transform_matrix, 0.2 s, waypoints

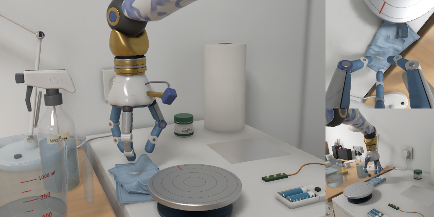R 639 278 57, 1 0 -100, -1 100 0, 40, tips 0 -28 147, 24 14 146, -24 14 147. Camera -17 459 308, 91 -33 -25, -35 -94 -3
matrix: -1.000 -0.014 0.006 0.639 -0.014 1.000 -0.004 0.278 -0.006 -0.004 -1.000 0.057; gripper: 0.040; thumb: 0.000 -0.028 0.147; index: 0.024 0.014 0.146; middle: -0.024 0.014 0.147

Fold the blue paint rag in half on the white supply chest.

matrix: -1.000 -0.007 0.009 0.642 -0.007 1.000 -0.004 0.278 -0.009 -0.005 -1.000 0.057; index: 0.025 0.014 0.146; middle: -0.024 0.014 0.146
